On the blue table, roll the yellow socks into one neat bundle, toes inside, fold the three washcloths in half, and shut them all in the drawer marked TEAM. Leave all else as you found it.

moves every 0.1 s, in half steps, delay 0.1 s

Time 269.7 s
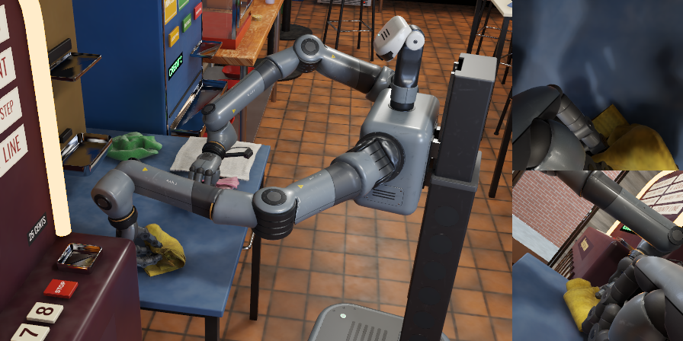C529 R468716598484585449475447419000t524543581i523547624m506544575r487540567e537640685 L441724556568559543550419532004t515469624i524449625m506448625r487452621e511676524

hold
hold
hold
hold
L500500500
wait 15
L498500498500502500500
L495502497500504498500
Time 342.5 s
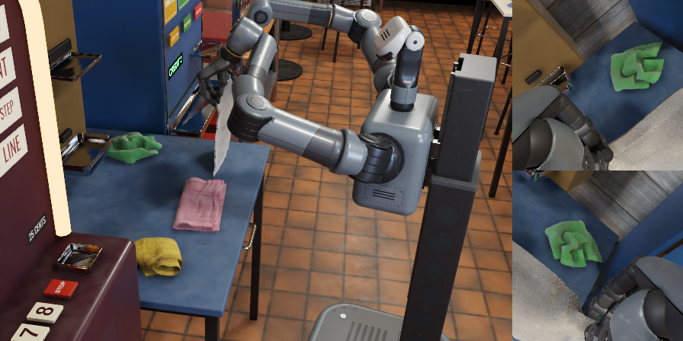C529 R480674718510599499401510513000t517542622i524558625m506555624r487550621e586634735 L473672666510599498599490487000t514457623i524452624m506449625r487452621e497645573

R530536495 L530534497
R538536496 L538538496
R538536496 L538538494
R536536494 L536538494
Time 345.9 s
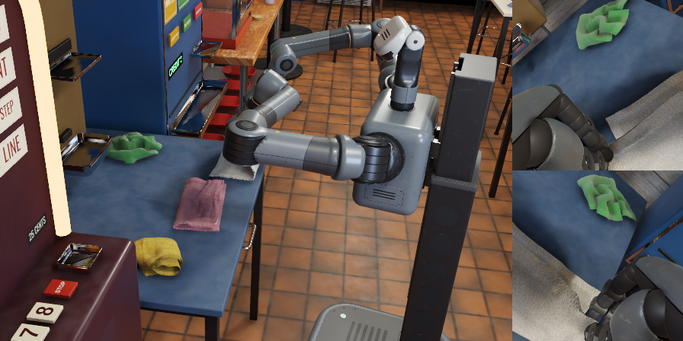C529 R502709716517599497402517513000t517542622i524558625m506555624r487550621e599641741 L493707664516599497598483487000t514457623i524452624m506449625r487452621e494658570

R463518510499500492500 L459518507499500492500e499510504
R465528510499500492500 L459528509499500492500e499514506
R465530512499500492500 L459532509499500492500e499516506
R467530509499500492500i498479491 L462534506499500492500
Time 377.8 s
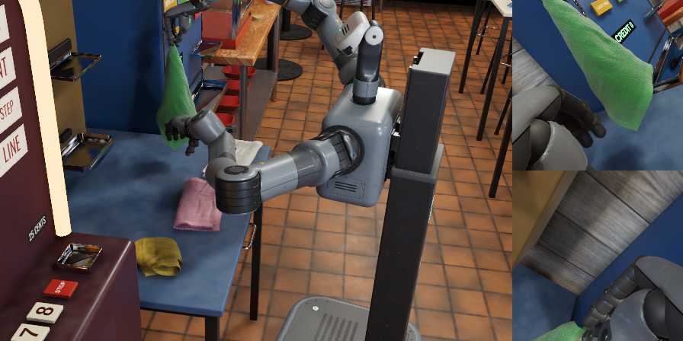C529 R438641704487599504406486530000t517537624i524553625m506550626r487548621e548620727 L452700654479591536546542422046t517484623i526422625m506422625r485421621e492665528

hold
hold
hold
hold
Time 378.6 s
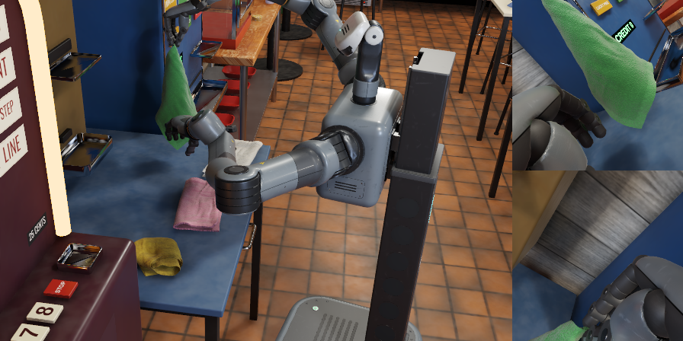C529 R438641704487599504406486530000t517537624i524553625m506550626r487548621e548620727 L452700654479591536546542422046t517484623i526422625m506422625r485421621e492665528

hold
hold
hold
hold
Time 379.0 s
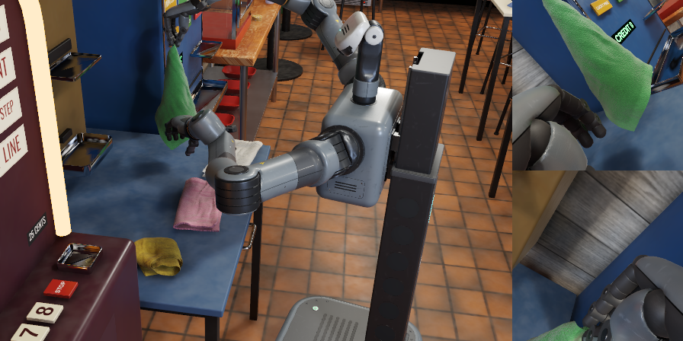C529 R438641704487599504406486530000t517537624i524553625m506550626r487548621e548620727 L452700654479591536546542422046t517484623i526422625m506422625r485421621e492665528

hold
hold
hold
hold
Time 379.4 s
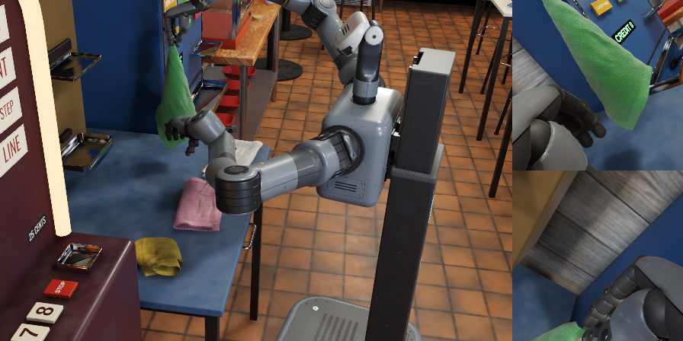C529 R438641704487599504406486530000t517537624i524553625m506550626r487548621e548620727 L452700654479591536546542422046t517484623i526422625m506422625r485421621e492665528

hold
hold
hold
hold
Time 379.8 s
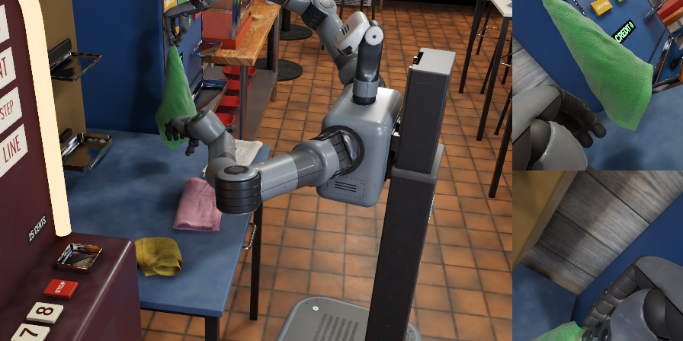C529 R438641704487599504406486530000t517537624i524553625m506550626r487548621e548620727 L452700654479591536546542422046t517484623i526422625m506422625r485421621e492665528

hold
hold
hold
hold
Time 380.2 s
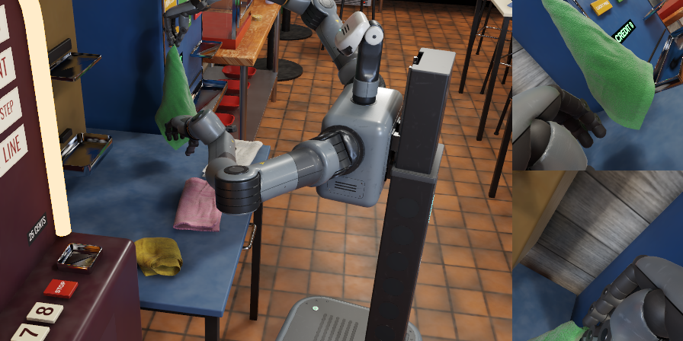C529 R438641704487599504406486530000t517537624i524553625m506550626r487548621e548620727 L452700654479591536546542422046t517484623i526422625m506422625r485421621e492665528

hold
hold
Re504492499 L500500500
hold
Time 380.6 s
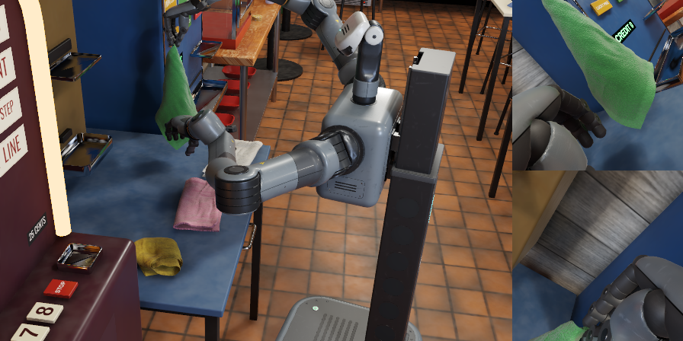C529 R438641704487599504406486530000t517537624i524553625m506550626r487548621e548619727 L452700654479591536546542422046t517484623i526422625m506422625r485421621e492665528

Re503486504 L500502500e500492500
Re503480508 Le500490500
R500502502e504474510 L500502500e498488500
Re504474510 Le500490500
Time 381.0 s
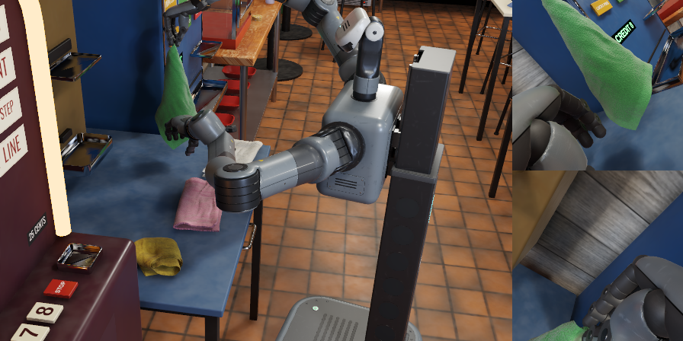C529 R438641704487599504406486530000t517537624i524553625m506550626r487548621e548615728 L452700654479591537546542422046t517484623i526422625m506422625r485421621e491663528

Re502472510 L502504500e500488500
Re502470510 Le500488500
Re501468508 Le500488502
R500498500e501468508 L502502500498502500500e500490502
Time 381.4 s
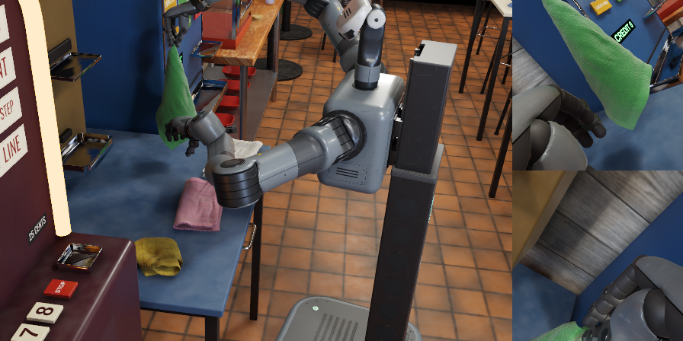C529 R438641704487599504406486530000t517537624i524553625m506550626r487548621e549609730 L452700654479591537546542422046t517484623i526422625m506422625r485421621e491660529

Re501468508 Le502490502
Re501470506 Le502490502
Re501474506 Le502490502
Re499478504 Le502492502
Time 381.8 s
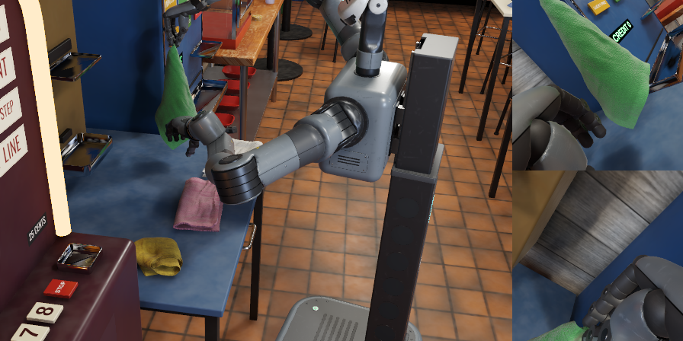C529 R438641704487599504406486530000t517537624i524553625m506550626r487548621e549602732 L452700654479591536546542421046t517484623i526422625m506422625r485421621e491658529

R500498500e499484504 Le502494500
Re500490502 L500498500
L502498500
hold
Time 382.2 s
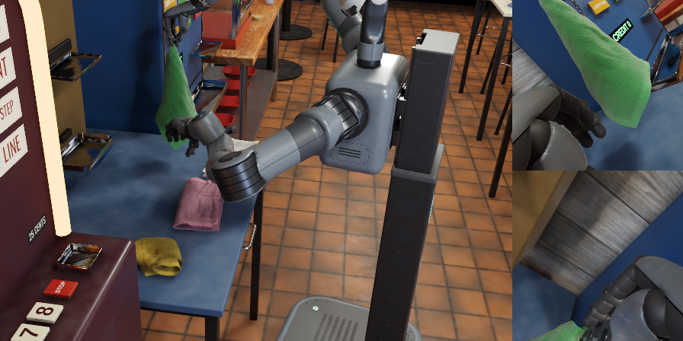C529 R438641704487599504406486530000t517537624i524553625m506550626r487548621e549600732 L452700654479591536546542422046t517484623i526422625m506422625r485421621e492657529

hold
L500498500
hold
hold
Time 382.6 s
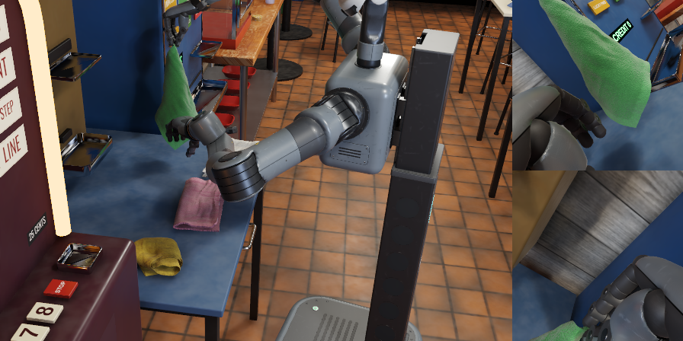C529 R438641704487599504406487530000t517537624i524553625m506550626r487548621e549600732 L452700654479591536546542422046t517484623i526422625m506422625r485421621e492657529

hold
hold
hold
hold
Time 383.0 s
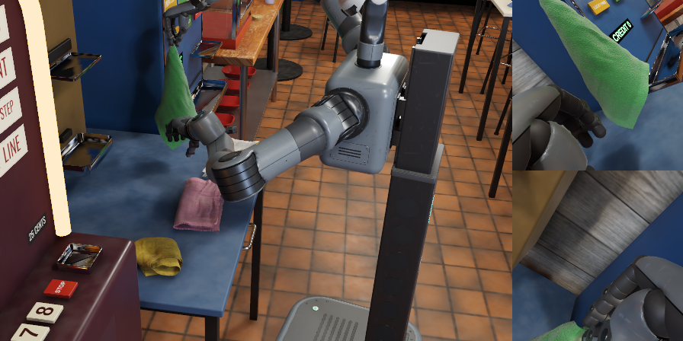C529 R438641704487599504406487530000t517537624i524553625m506550626r487548621e549600732 L452700654479591536546542422046t517484623i526422625m506422625r485421621e492657529

hold
hold
R500500500500504498500 L500498500502498500500t500503500i500497500m500497500r500497500
R500500500499508496500 L502498498504496497500t500505500i500496500m500496500r500496500
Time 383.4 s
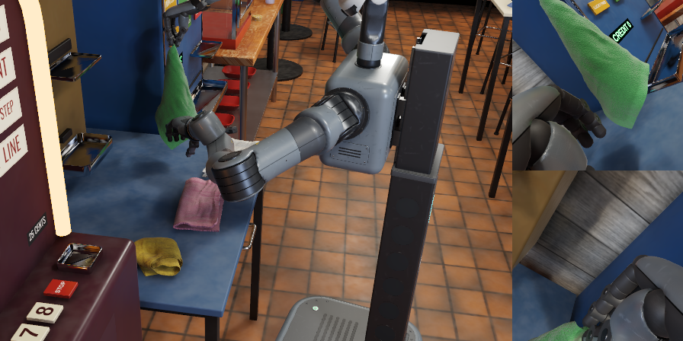C529 R438641704487599504406487530000t517537624i524553625m506550626r487548621e549600732 L452700654479591536546542422046t517484623i526422625m506422625r485421621e492657529

R502500498497512496500 L502498498505494495500
R502500498495518495500 L502496498507492495500
R502498498494522491500 L502496498509490494500i500499500
R501500496494526489500 L501496496511488492500
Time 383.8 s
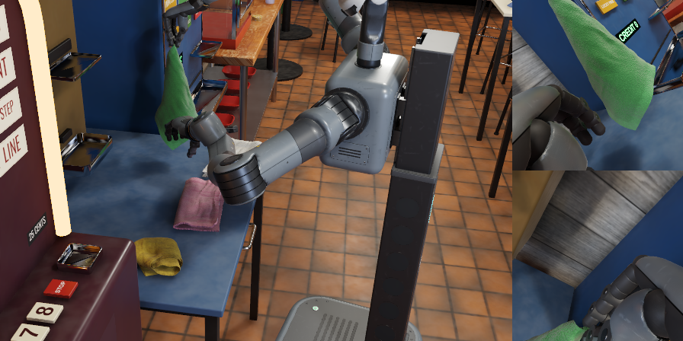C529 R439641704491600503408490539000t516537624i524553625m506550626r487548621e547599730 L452699654480590539550544425054t517489623i527418625m506418625r484418621e493659528

R499502496492530489500 L501496496513486492500
R501502496492530487500 L503494495513486492500
R502502498492532487500 L504494497513486490500
R502502500492532487500 L504494497513484490500
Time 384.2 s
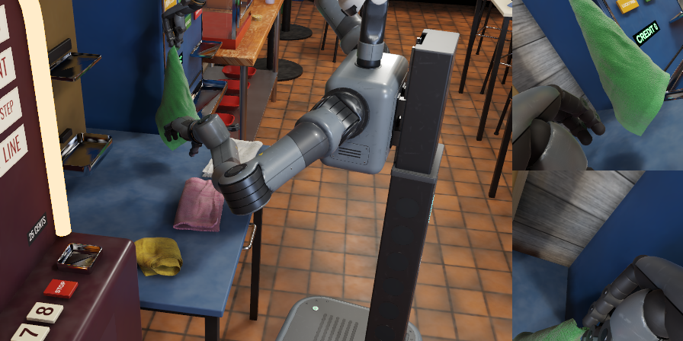C529 R439642703501600498420502560000t516537624i524553625m506550626r487548621e540598723 L453698653481587546561547436055t517489623i527418625m506418625r484418621e497665527

R502502500492532487500 L504494497513484492500
R502502498490530489500 L503494495513486492500
R504502497489530492500 L503494495513486490500
R504502499487532492500 L504496497513484490500
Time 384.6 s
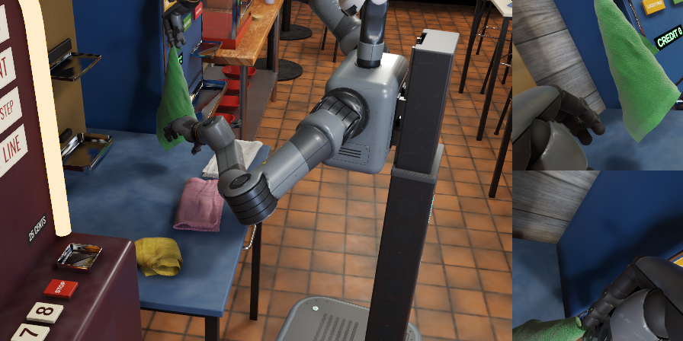C529 R440642702508599489437513577000t516537624i524552625m506550626r487548621e535598719 L453696652482583552571547449055t517489623i527418625m506418625r484418621e500670526

R504502499487532492500 L504496499513484492500
R502504502487532492500 L504496497513486492500
R502502500487532492500 L503494495513486490500
R504502499487532494500 L503494495513486490500e514520502
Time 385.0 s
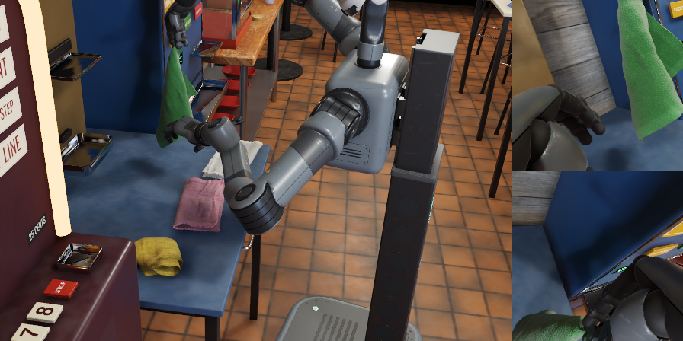C529 R440643702510597477459525588000t516537624i524552625m506550626r487548621e531600716 L453695651482579558580546462055t517489623i527418625m506418625r484418621e503676526

R504504499487530494500 L504494497513484492500
R504502499485530496500 L504494497513484492500
R504502499486532498500 L504494497515486490500
R506502499486532498500 L504496497513486490500e513522504
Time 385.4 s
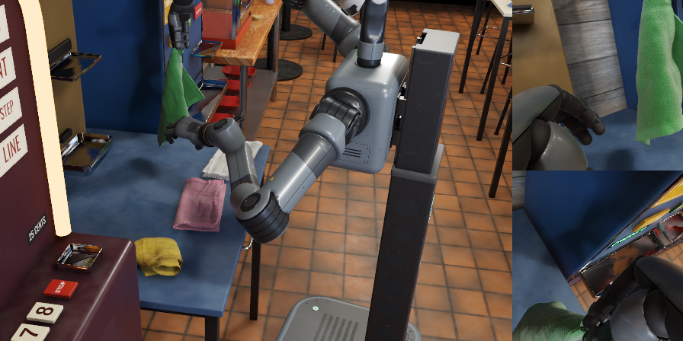C529 R441643701506593465481535592000t516537624i524552625m506550626r487548621e529602715 L454693650480575563587543476055t517489623i527418625m506418625r484418621e507682527

R506504499484530499500 L504494497513484492500
R506504499484530501500 L506494497513484492500
R506502499484532501500 L506494499513486492500
R506502499486532500500 L504494499513486490500
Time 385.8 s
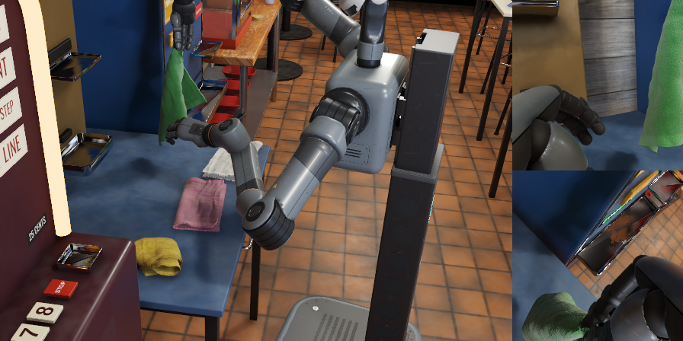C529 R442644700497589454503546589000t516537624i524552625m506550626r487548621e529604717 L455692650478570568592538490055t517489623i527418625m506418625r484418621e510688529

R506502499488532500500e505498507 L504494497513484490500
R508502497492532499500 L503496495513484492500
R507502495496534501500 L504494497513486492500e512520510
R507502495498534500500 L504494497513486490500
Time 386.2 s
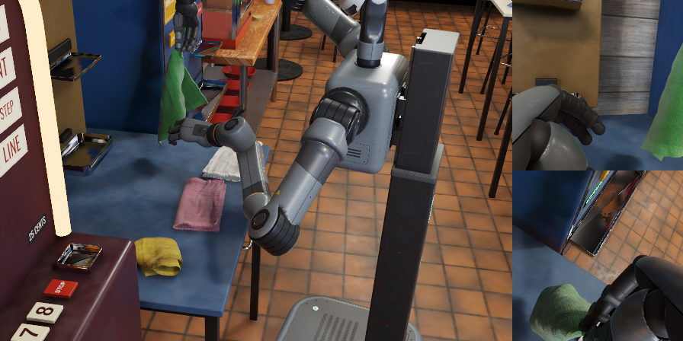C529 R443644700485585450524553581000t515537624i524552625m506550626r487548621e531603719 L455691649475564572595532505055t517489623i527418625m506418625r484418621e513693532

R506502497500536500500 L504494497513484490500
R506502497500536500500 L504494497513484492500
R507502495500534500500 L504494497513486492500
R507500493500534500500 L504494497513486490500
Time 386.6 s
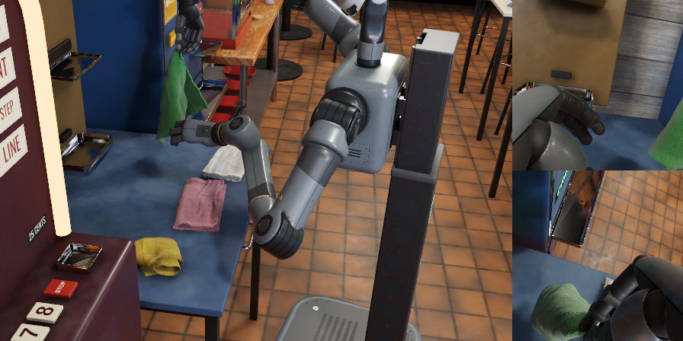C529 R443645699473585455543553573000t515537624i524552625m506550626r487548621e532603719 L455689648471560575595525517055t517489623i527418625m506418625r484418621e515697534

R505500493500534500500 L506494497513486490500
R505502493500534500500 L504494497513484492500
R505502495500534500500 L504494499513484492500e509518521
R505502495500536500500 L504494499513486490500
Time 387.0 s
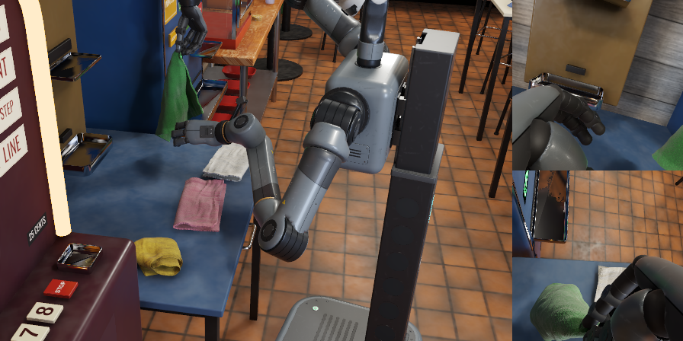C529 R444645698461585465562553558000t515537624i524552625m506550626r487548621e532602719 L456688647466554577594514531055t517489623i527418625m506418625r484418621e519703539

R505502495498534500500 L504494497513486490500
R505502493500530500500 L504494497513486492500
R505502495500526500500 L504496499509488494500
R503502495500520500500 L502496500507492495500
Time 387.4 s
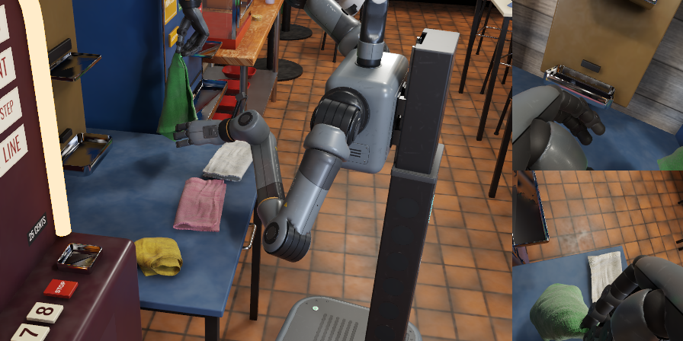C529 R445646697454585474573553543000t515537624i524552625m506551626r487548621e532602719 L456686647462549579591505540055t517489623i527418625m506418625r484418621e521705543

R502500498500516500500 L502496500505494495500
R502500498500510500500 L502498498504496497500
R502500500500506500500
L500500500502498500500
